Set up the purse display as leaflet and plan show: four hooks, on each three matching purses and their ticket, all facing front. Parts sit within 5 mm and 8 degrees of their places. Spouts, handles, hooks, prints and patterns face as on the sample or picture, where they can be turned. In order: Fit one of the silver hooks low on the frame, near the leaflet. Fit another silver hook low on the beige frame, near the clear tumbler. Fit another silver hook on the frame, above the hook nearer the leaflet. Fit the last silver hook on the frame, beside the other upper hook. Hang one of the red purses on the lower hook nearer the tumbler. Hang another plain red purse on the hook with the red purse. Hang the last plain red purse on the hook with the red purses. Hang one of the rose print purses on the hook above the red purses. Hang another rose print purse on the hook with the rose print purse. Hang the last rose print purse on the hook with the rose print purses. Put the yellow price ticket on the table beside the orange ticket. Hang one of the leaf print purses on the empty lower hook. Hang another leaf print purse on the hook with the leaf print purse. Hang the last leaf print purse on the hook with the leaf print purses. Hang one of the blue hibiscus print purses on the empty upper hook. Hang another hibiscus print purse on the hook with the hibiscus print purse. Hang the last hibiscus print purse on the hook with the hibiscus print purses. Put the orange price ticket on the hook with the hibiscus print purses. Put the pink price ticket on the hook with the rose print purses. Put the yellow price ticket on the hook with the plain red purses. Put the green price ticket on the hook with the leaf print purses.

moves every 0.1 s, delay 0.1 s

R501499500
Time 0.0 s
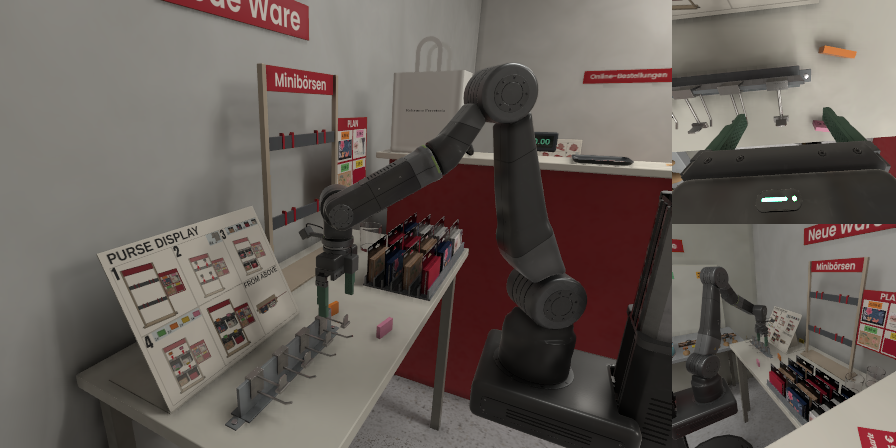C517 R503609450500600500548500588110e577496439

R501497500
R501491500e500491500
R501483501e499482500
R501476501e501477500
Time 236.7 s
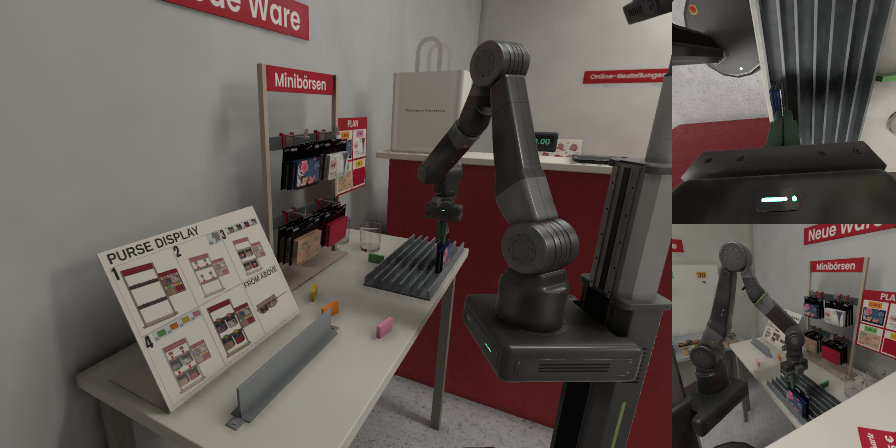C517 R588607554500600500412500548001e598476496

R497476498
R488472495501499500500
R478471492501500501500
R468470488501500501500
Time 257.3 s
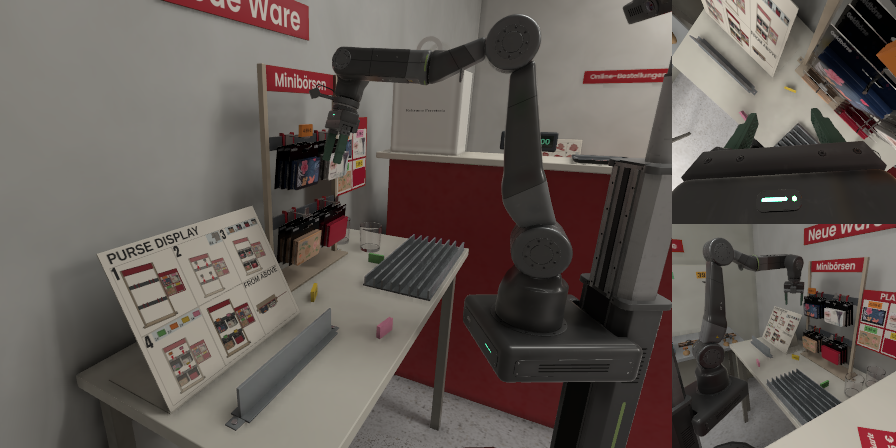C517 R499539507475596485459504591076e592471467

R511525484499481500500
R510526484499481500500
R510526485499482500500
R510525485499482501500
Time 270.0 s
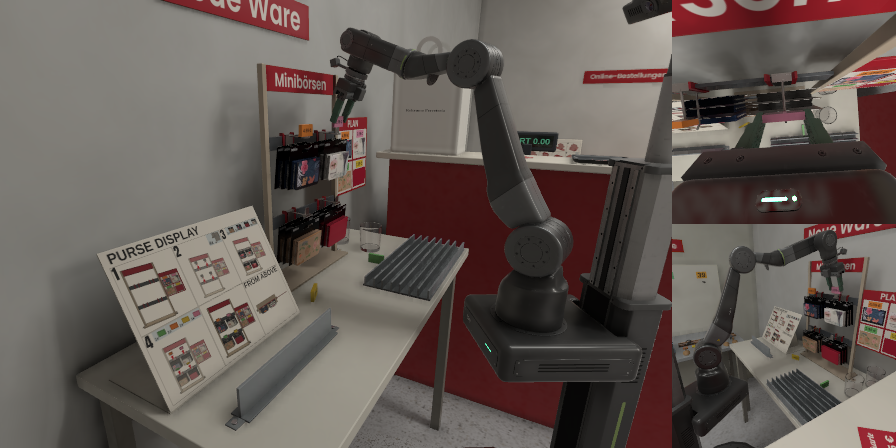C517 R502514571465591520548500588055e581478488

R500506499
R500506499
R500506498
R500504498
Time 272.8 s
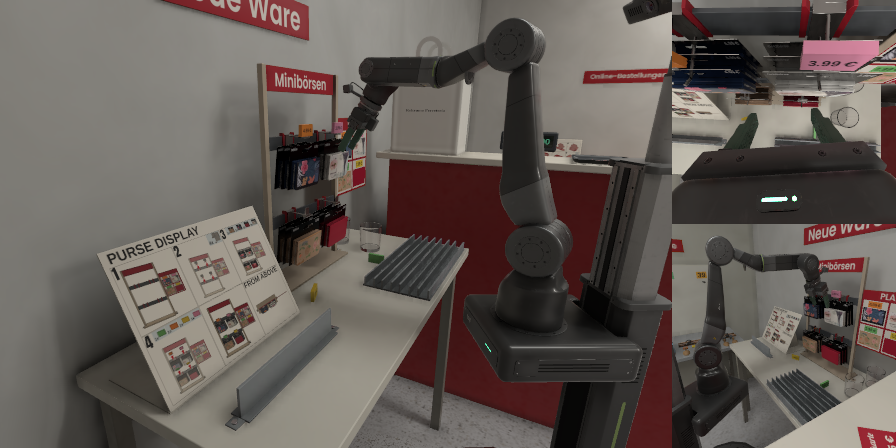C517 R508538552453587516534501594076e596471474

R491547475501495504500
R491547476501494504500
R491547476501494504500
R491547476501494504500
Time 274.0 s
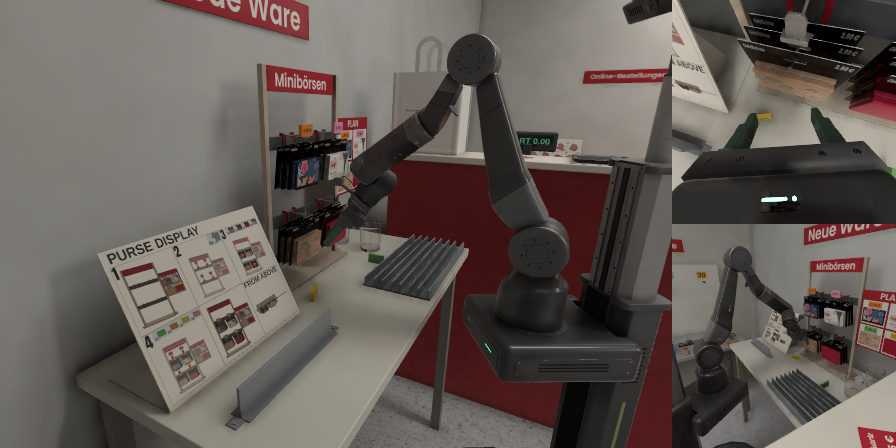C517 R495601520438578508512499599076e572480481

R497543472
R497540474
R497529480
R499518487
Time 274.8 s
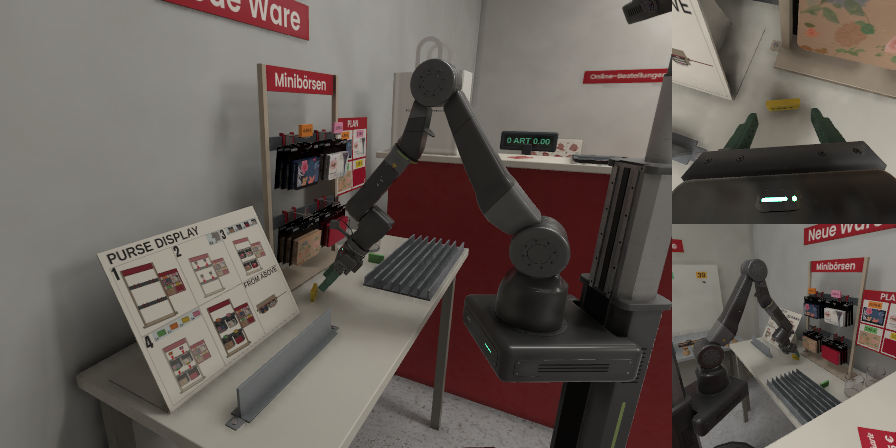C517 R493623507438578508512499599076e559489486

R499502499
R496505500
R492510500
R489513500
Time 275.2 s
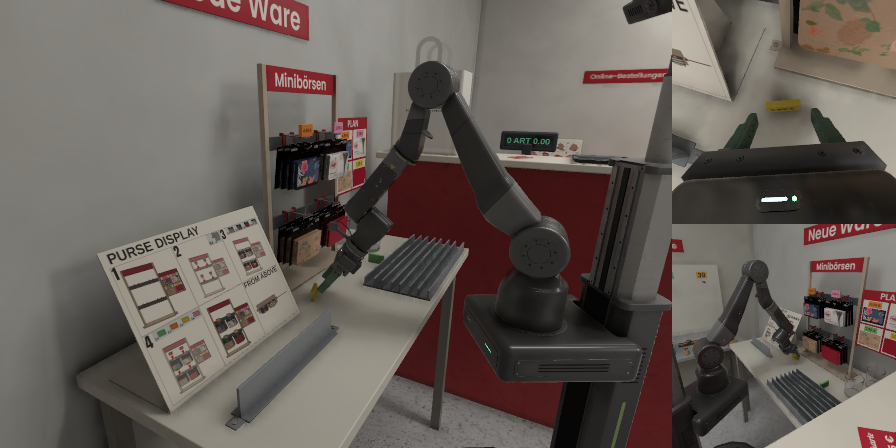C517 R491625507438578508512499599076e557491488

R489514501
R490512501
R494508500499501500500
R496505500
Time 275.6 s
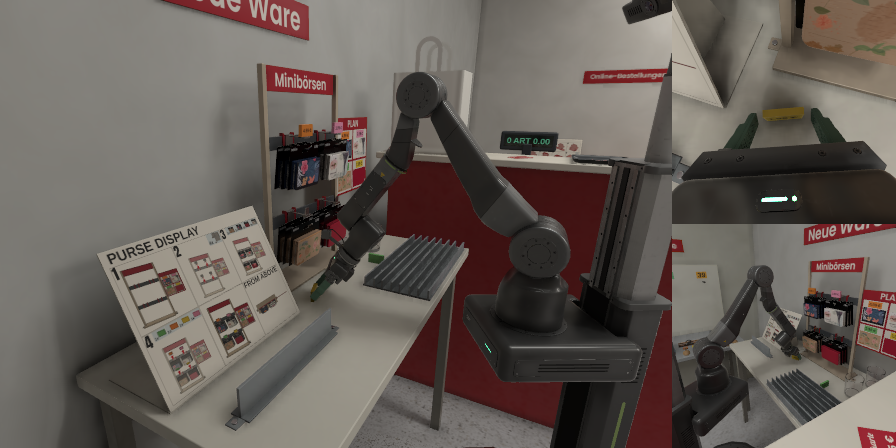C517 R486631508438578508513500599076e551496490

hold
hold
hold
R501499499501500500460
R501499499501500500460
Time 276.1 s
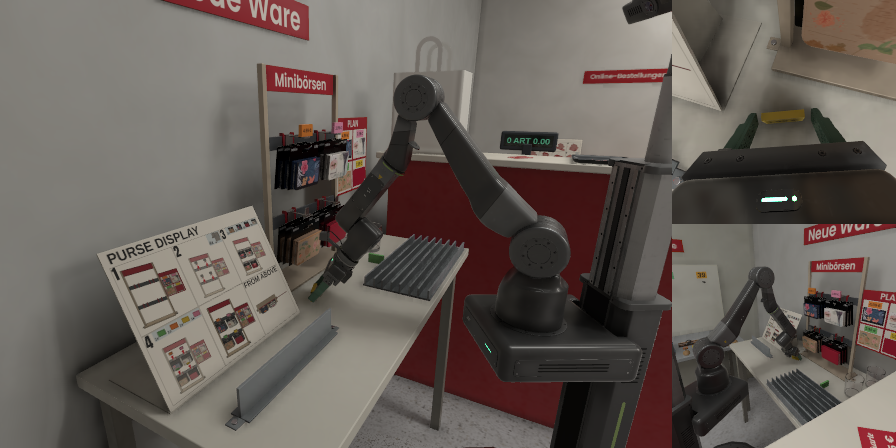C517 R486632508438578508513500599076e551496490

R501499499500500500460
hold
hold
R501499499500500500460
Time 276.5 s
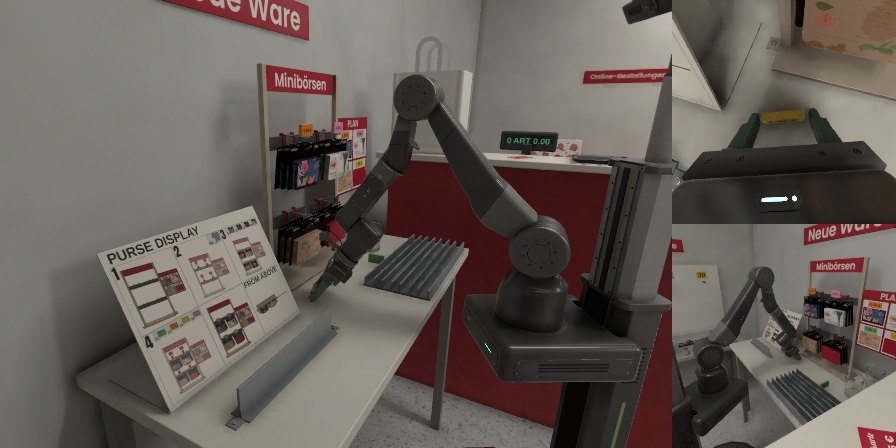C517 R486632508438578508513500599056e551496490

R501499499500500500490
R501499499500500501490
R501499499500500501490
hold
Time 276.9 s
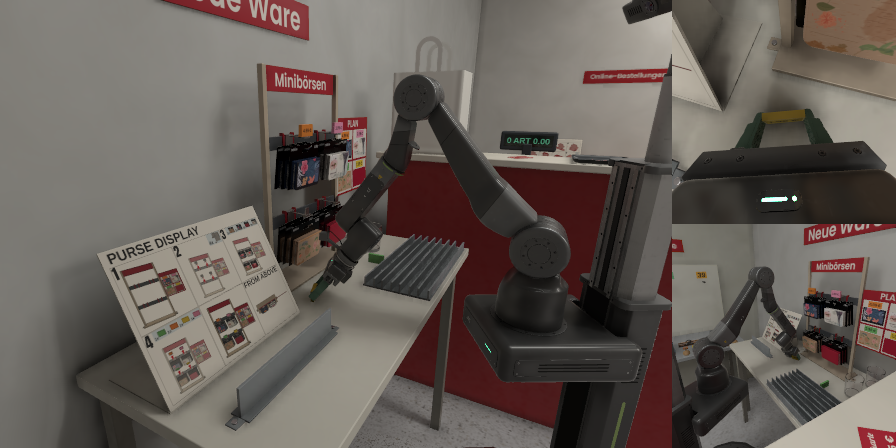C517 R486632508437578508513500599055e551496490

hold
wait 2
R502496500
R503491501
R508483506500501500500
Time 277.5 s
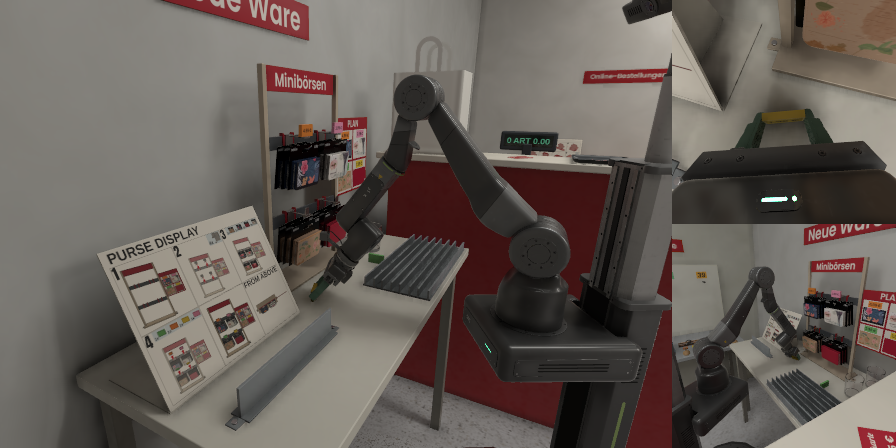C517 R486631508437578508513500599055e552495490

R513474512501503500500
R519468518501504500500
R523465523500505501500
R524463526500506501500
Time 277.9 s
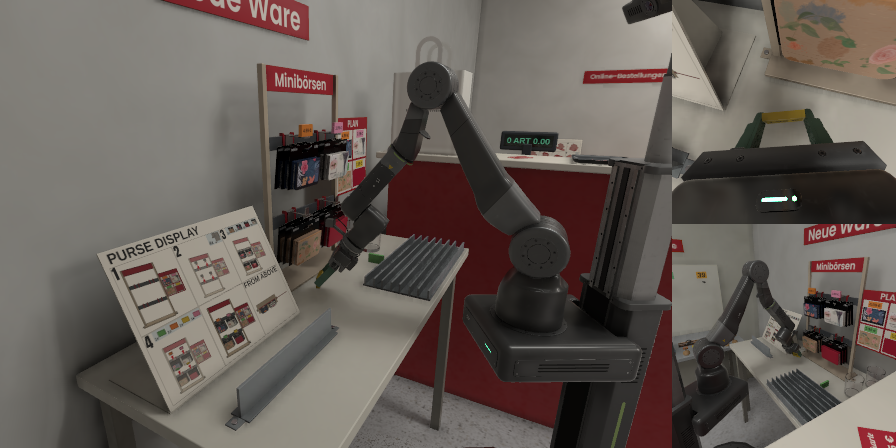C517 R492619514438577511517500599055e563486486

R522463528501506500500
R518464530501506500500
R514465533501506501500
R511465535501506501500
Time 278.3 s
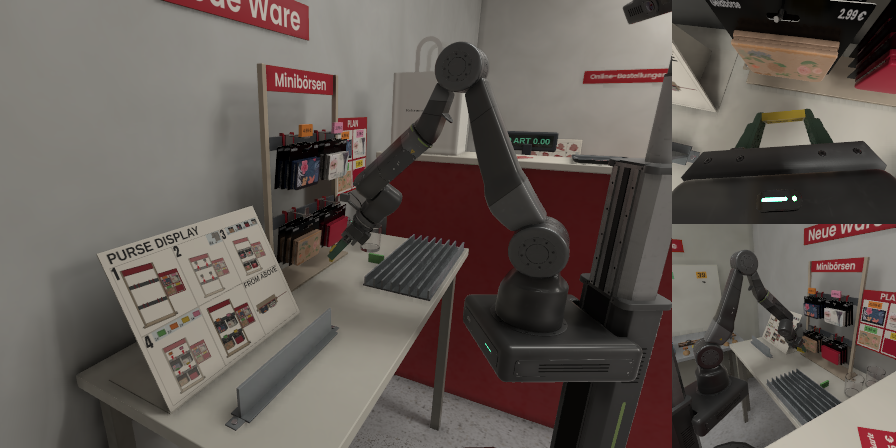C517 R501603527438577516525500597055e576478483

R510466536500506501500
R510465536500506501500
R510465536501506500500
R510465536501506500500
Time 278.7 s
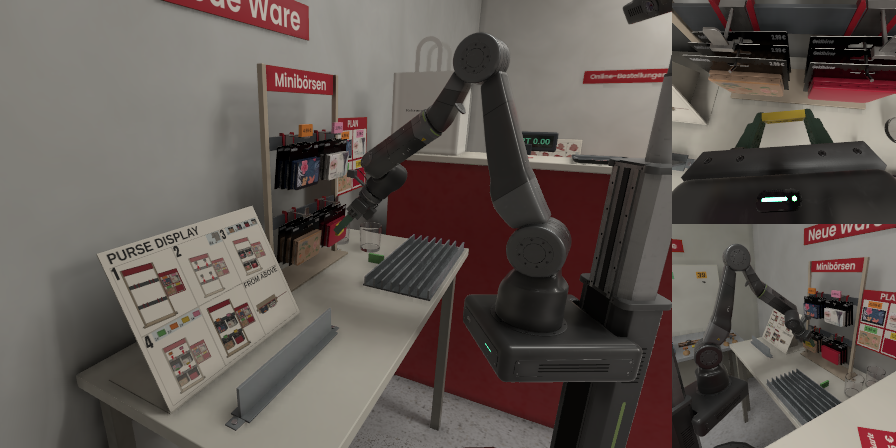C517 R505588543439576522534500594055e585475482

R509465536501506501500
R508466535500506501500
R506468534500506501500
R496475531501505501500
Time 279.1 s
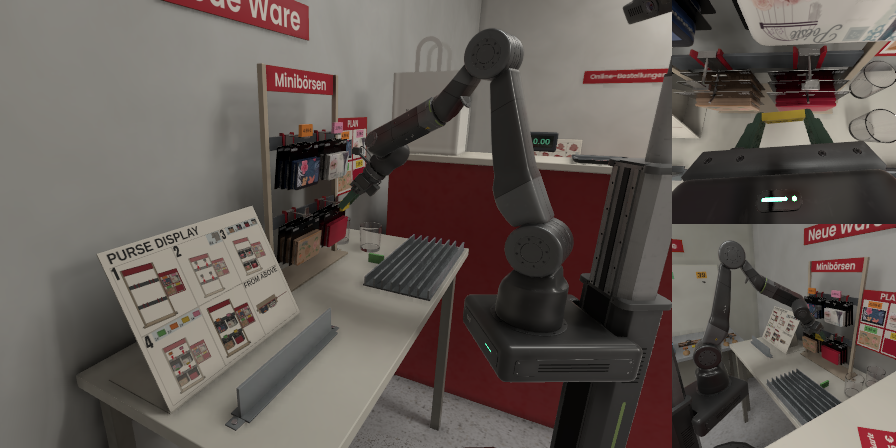C517 R509573559440576527542500591055e589474483

R486483527501505501500
R483492519501504500500
R486497510501502500500
R492499503
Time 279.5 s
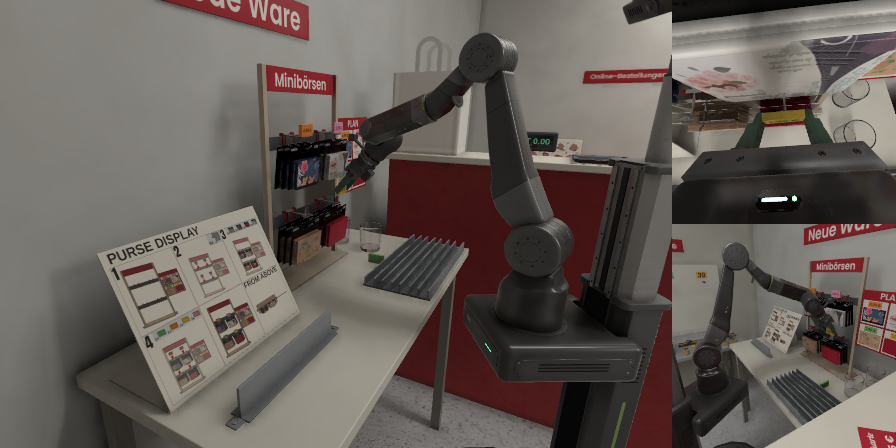C517 R504567570442575531548500588055e585476487

hold
hold
hold
hold
R500501499499500501500
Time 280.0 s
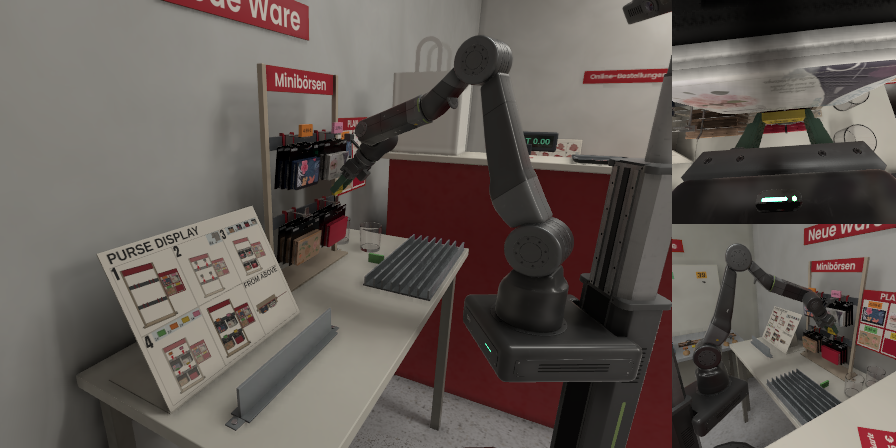C517 R502567571442575532548500588055e584477487

R499503499
R499505499
R500506498
R501506498
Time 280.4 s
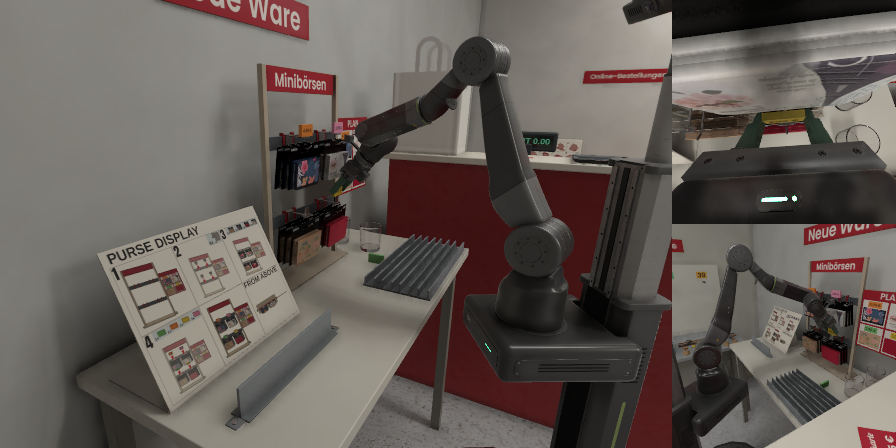C517 R502569571441575531548501588055e584477488

R501507499
R500507500
R500506499
R500505499
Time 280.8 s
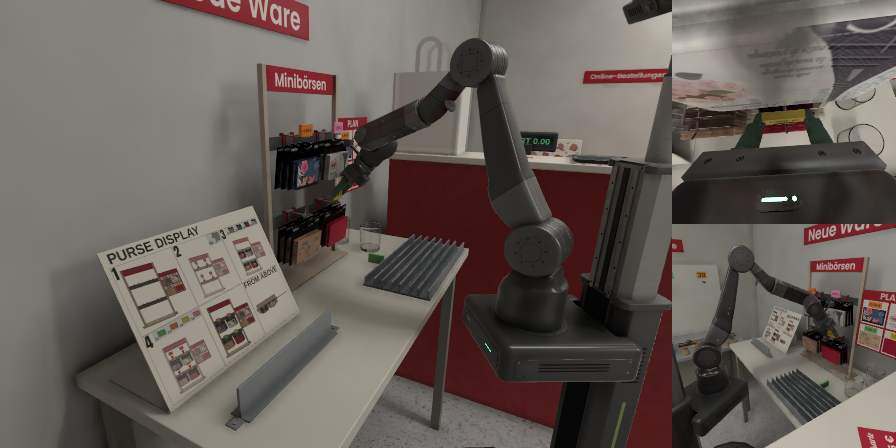C517 R502573571441575531548501588055e582478489

R500504499
R500502499
hold
hold
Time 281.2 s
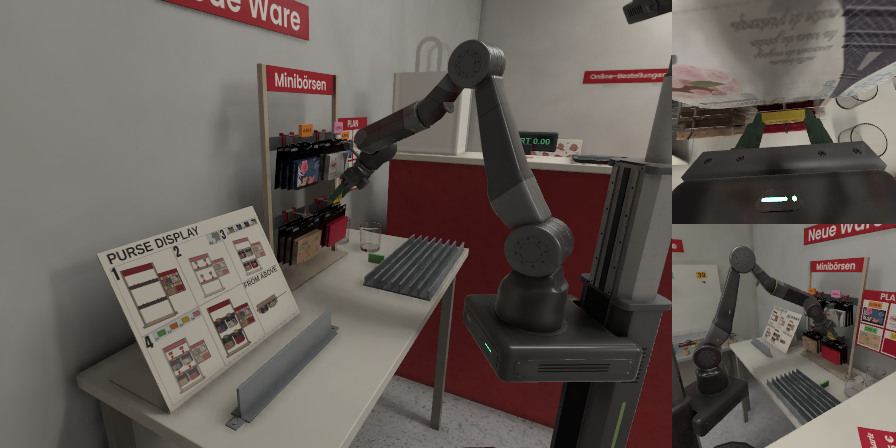C517 R502574571441575531548501588055e582478490

hold
R500499499500500500514
hold
hold
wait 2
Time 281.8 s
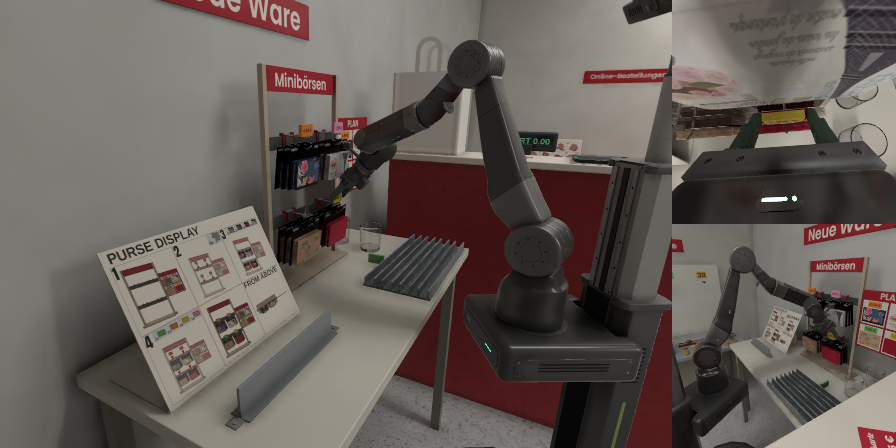C517 R501574571441575531548501588069e582478490

hold
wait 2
R504496497
R507493496
R513494495500500499500
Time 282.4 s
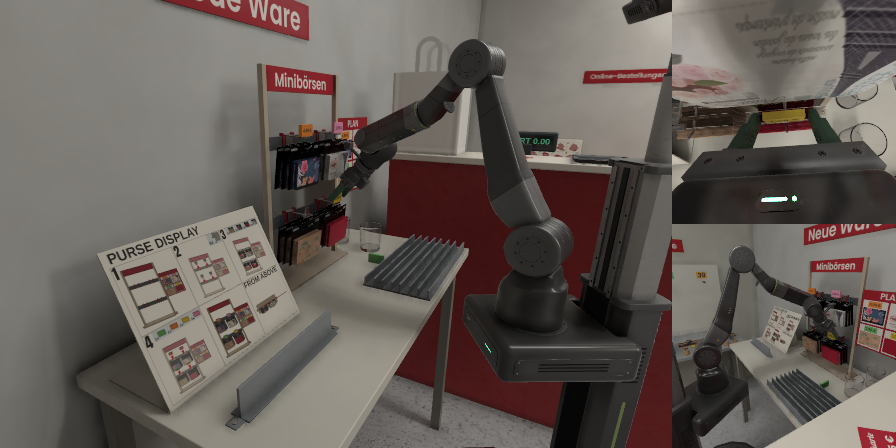C517 R503573570441575531548501588069e583478489

R519500495499500497461
R524514498497500495500
R527528501496500492500
R528539503495499490500
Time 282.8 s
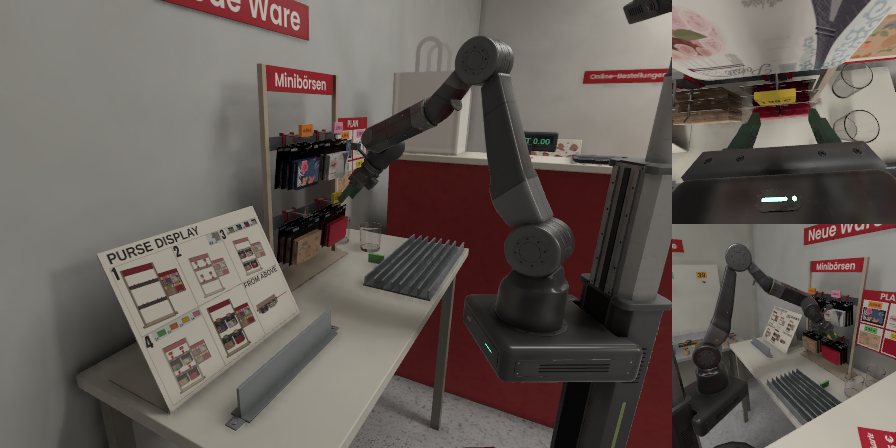C517 R512579569447580528548501588061e585477490

R529542503495499490500
R530542503495500490500
R530542503495500490500
R529541503495499490500
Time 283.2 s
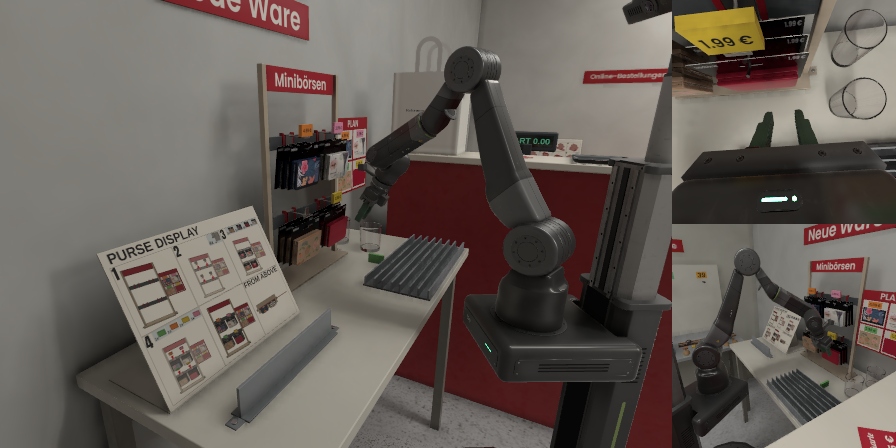C517 R525598571460589521547500588030e581482498

R530541503495499490500
R529540503496499490500
R527537503496500491500
R520527501497500493500
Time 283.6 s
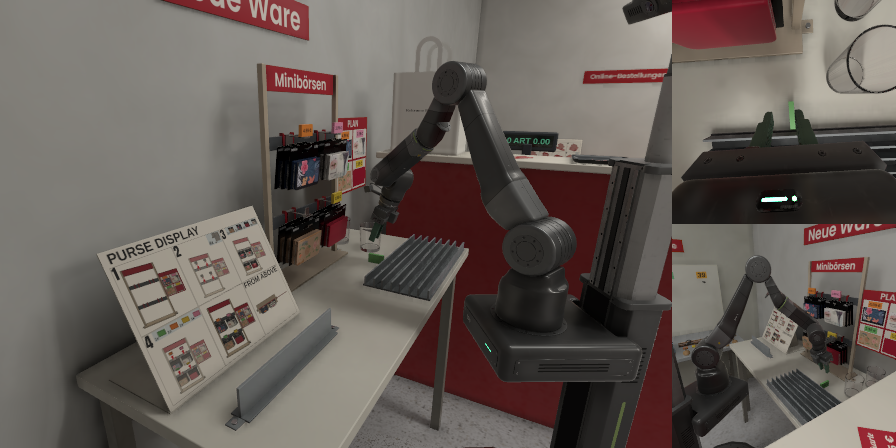C517 R537616573473595514546500589030e577489509

R513516500498500495500
R506507499
R502501500
hold
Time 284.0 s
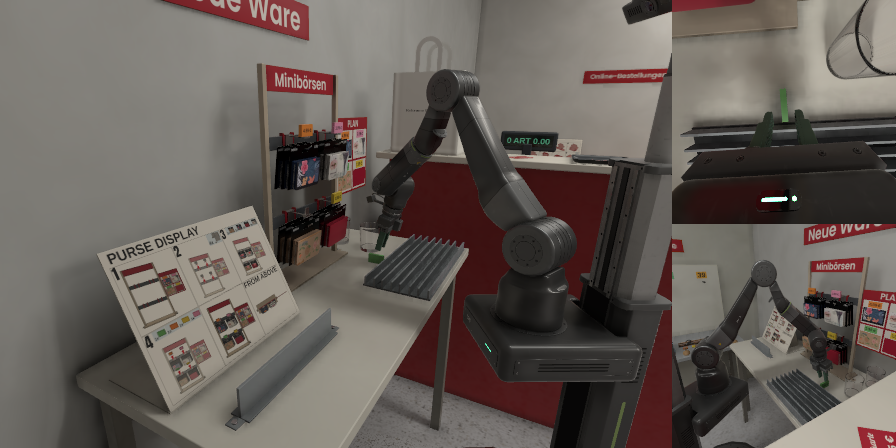C517 R540620573477597512546500589030e576491511

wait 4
R500499499
hold
hold
R499503500
R499507501
R498513501500501500500
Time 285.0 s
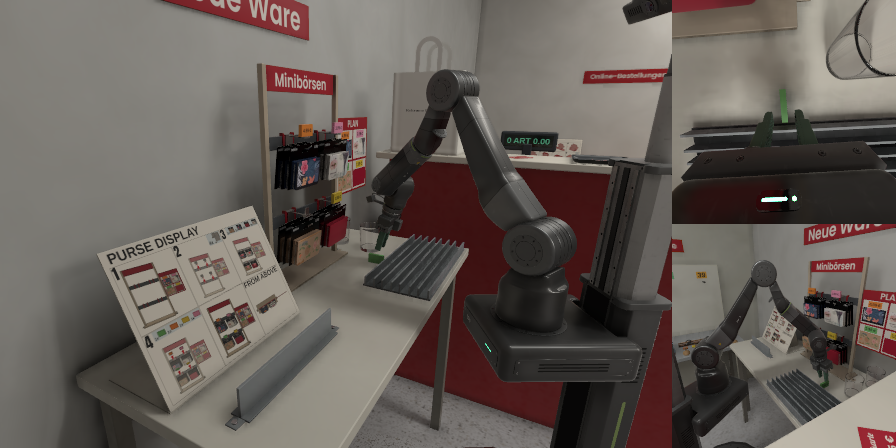C517 R540621574477597512546500589030e575492512

R497516501
R496517502
R497516502
R498511501
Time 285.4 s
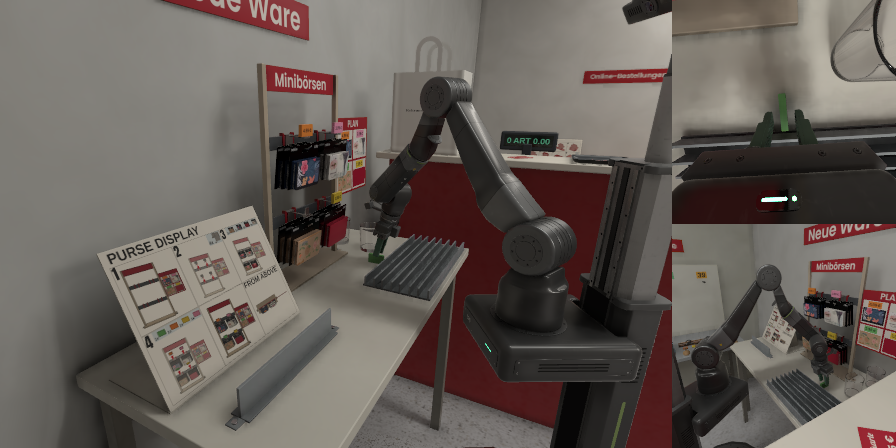C517 R538628575477597512547500589030e571497516

R499506500
R500502499
hold
hold
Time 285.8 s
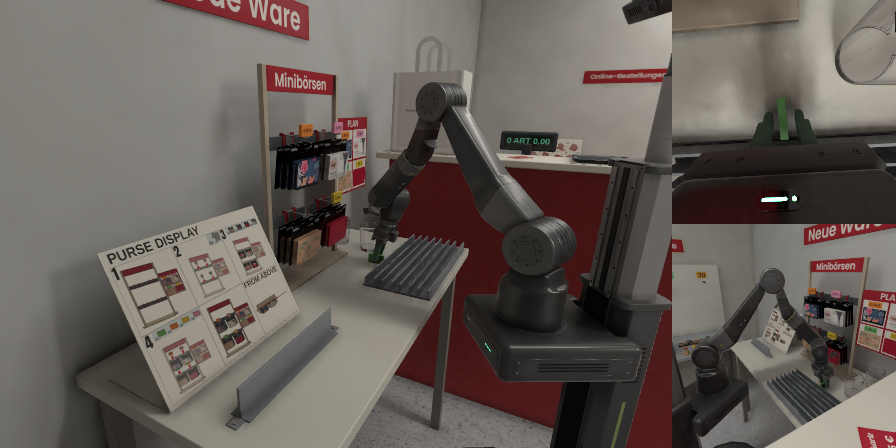C517 R538631575477597512546500589030e570498517

hold
R500499499500500500470
hold
hold
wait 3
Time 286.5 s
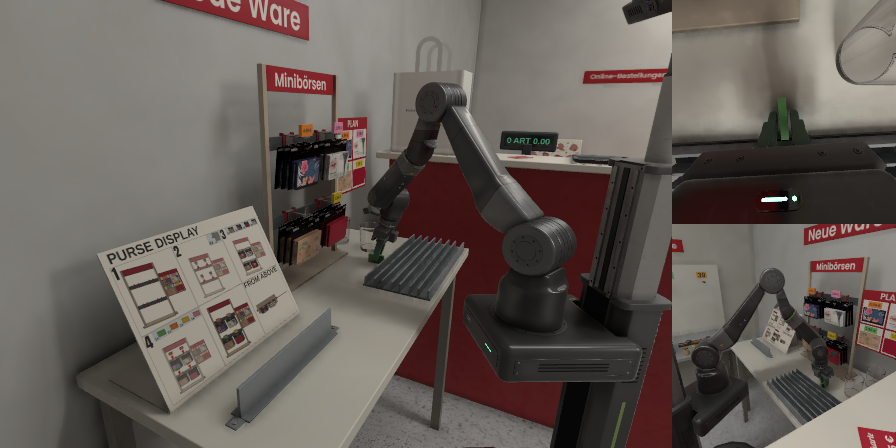C517 R538631575477597512546500589010e570498517

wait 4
R501497499500501500500
R499494498500502500500
R495492494500505500500
R491493490500510500500
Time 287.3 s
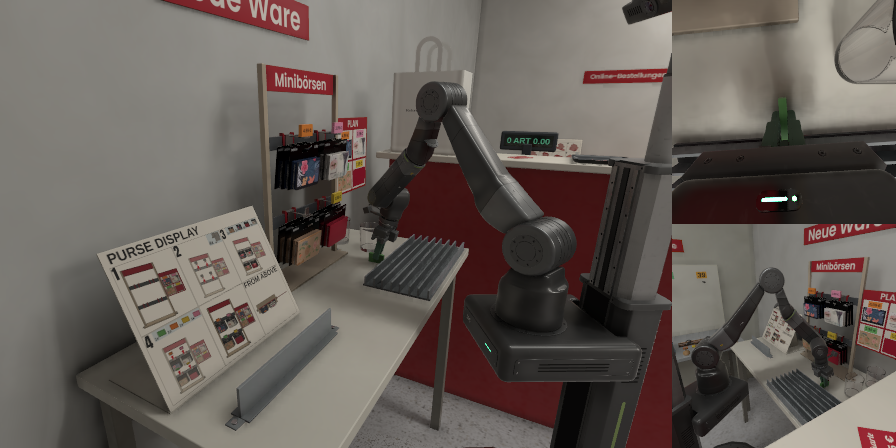C517 R537630575477597512549500587009e570497516

R487495487500514500500
R484498484500517500500
R482500482500519500500
R482501482501519500500
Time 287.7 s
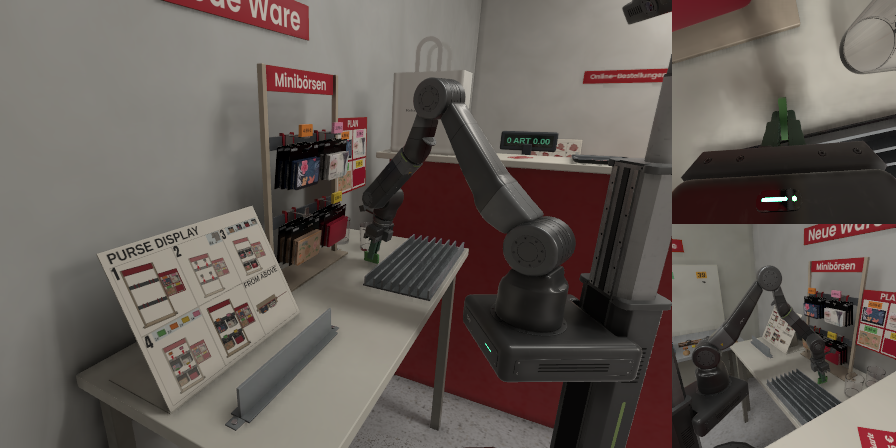C517 R531628569481597517567500574009e565496509

R483501482501519501500
R483500482500519501500
R484500483500519501500
R485501484500517500500
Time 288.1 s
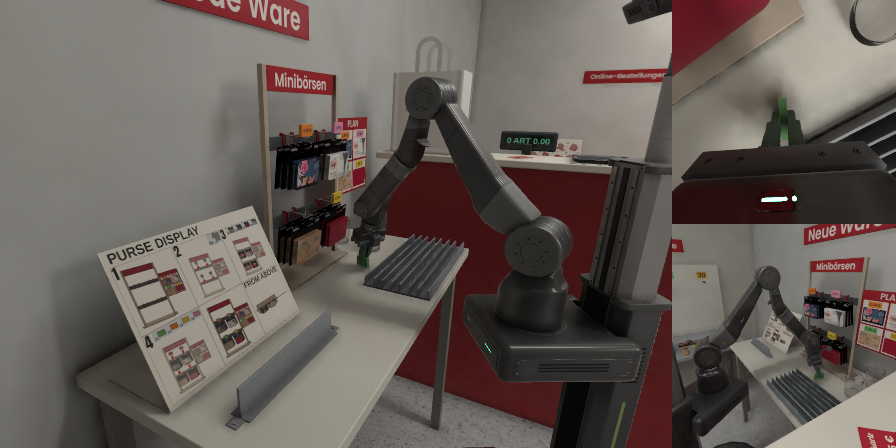C517 R523629561487597522585500552009e559496503

R489502488500513500500
R493503492500509501500
R497503496
R500503498500501500500
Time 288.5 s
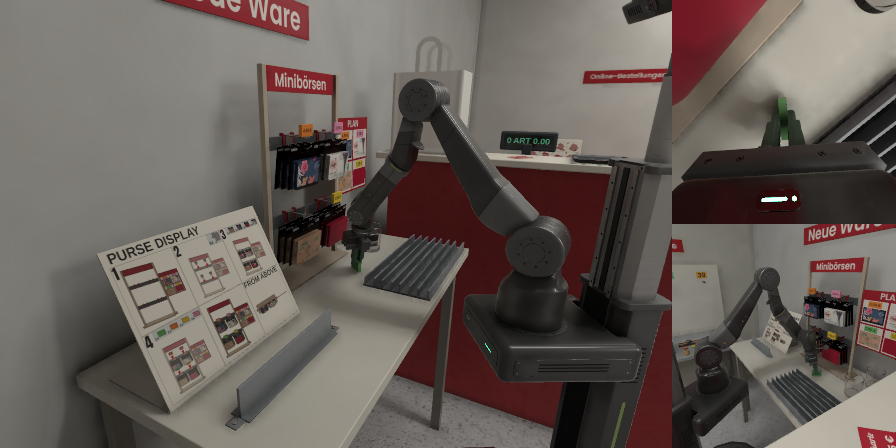C517 R518630557490596524593500537009e555498501

hold
hold
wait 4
R502499499
hold
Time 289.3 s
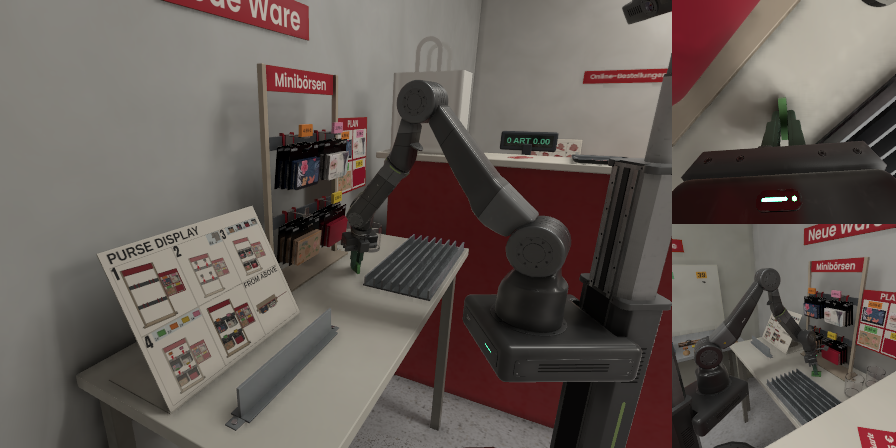C517 R518631557491597524593500537009e555498501

hold
hold
R501499499500500500519
hold
hold
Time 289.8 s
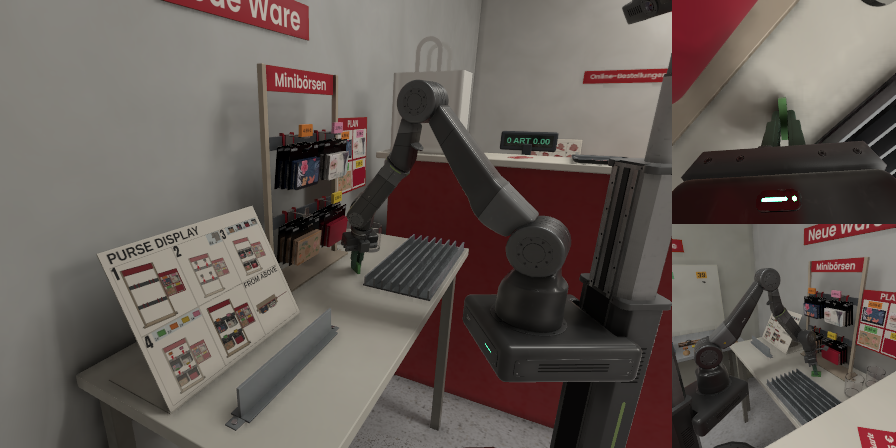C517 R519631557491597524593500537020e555498501

hold
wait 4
R501495499
R501490497
R501486496500496501500
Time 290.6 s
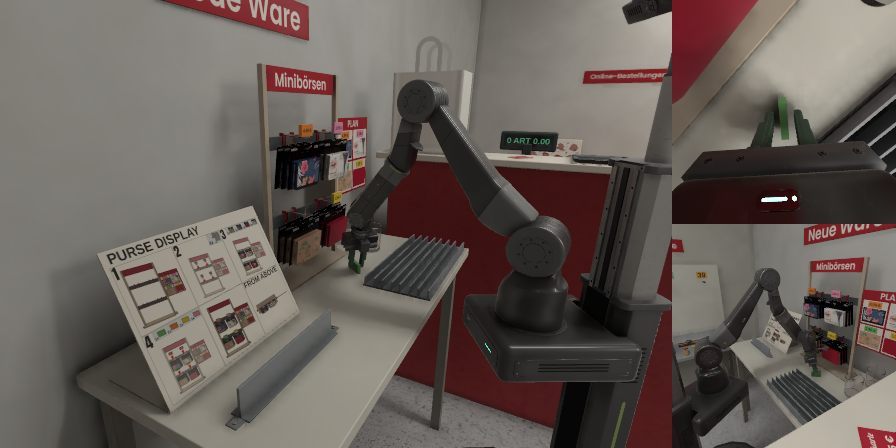C517 R519630557491597524593500537028e556497500

R502484496501492502540
R501486497502489504540
R499488498502485505540
R499491499502483504537
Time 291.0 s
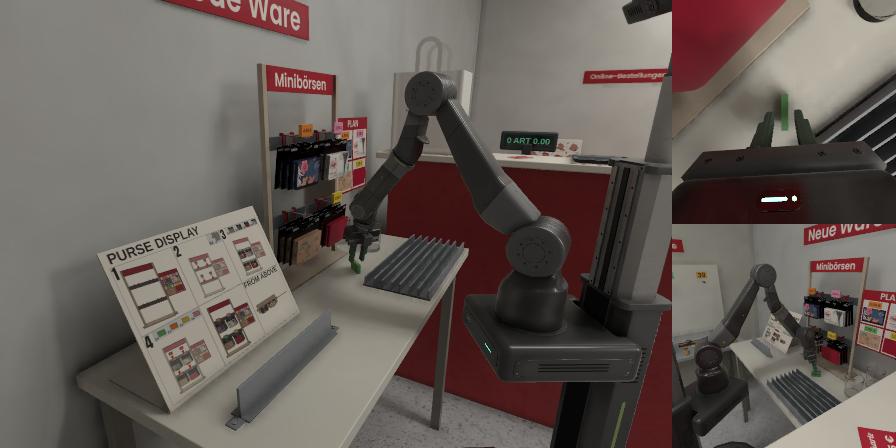C517 R518624555483596524587503549050e561492498

R499491499502483504500
R498492498502483505500
R499492499502482505500
R501494500502482505500
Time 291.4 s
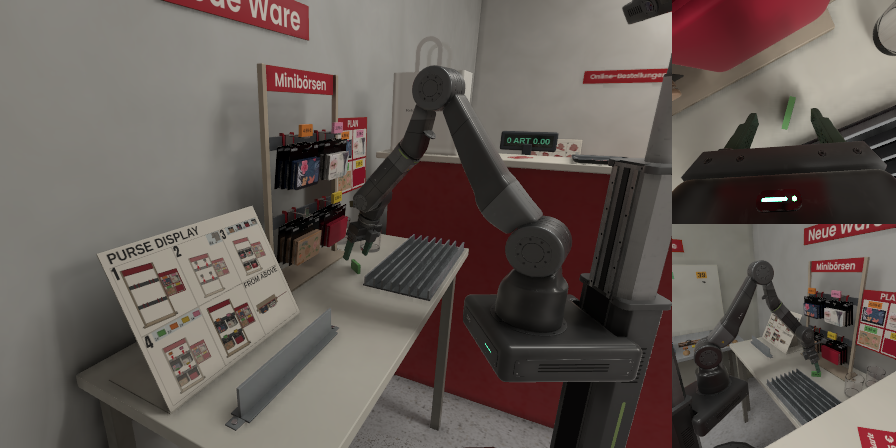C517 R517621555471593521571507570076e565490499

R502497500502483505500
R503499501502483504500
R504500501502482504500
R505501501502482505500
